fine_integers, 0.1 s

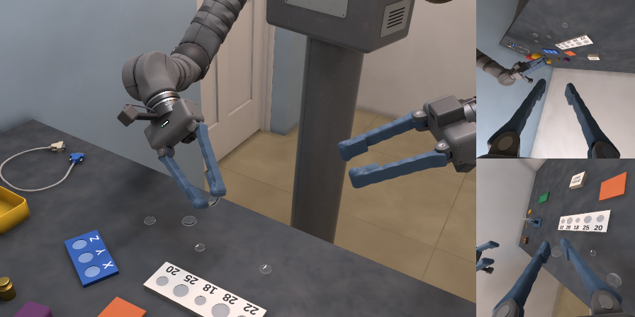R 593 192 928, 18 84 -52, 51 -53 -68, 23. L 470 378 1026, 70 -61 -38, 62 78 -11, 44. Camera 970 661 1389, -58 -61 -55, -73 69 0
59296,19249,92802,-21067,-4803,-5111,2306,46995,37837,102582,5924,19139,-5389,4364

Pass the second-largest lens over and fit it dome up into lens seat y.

59752,18683,93888,-21111,-2614,-3789,2095,47761,36896,102687,8095,18220,-4341,4364
